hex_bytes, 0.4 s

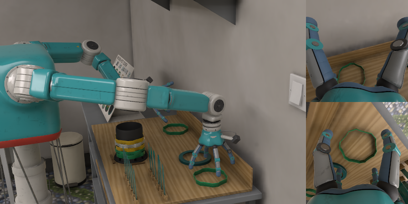R 173 602 1251, 0 100 0, -99 1 -15, 126, tips 0 -72 123, 72 0 123, 0 72 124, -72 0 123. L 59 516 1706, 98 14 -12, 1 -70 -72, 126, tips 0 94 109, 94 0 110, 0 -94 109, -94 0 110. Base. Camera 1492, -1 29 96, 100 4 0

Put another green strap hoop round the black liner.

80080080080080080000080080080080080080080080080080080080075064787A83082F7F0000800800800800800800800800800800800800800800800
